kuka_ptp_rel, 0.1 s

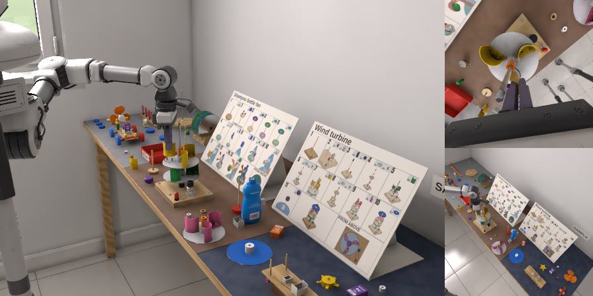R joints -47 106 86 111 74 87 -13, 689 -86 169, 1 -1 -100, -78 -62 0, 4. Torso joints 595. Base. Camera -276 -1149 698, 71 61 -35, 65 -76 0

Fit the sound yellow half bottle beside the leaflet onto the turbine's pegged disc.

PTP_REL {A1 0.04, A2 -0.29, A3 0.32, A4 0.26, A5 0.42, A6 -0.25, A7 0.54}
GRIP(6.3)
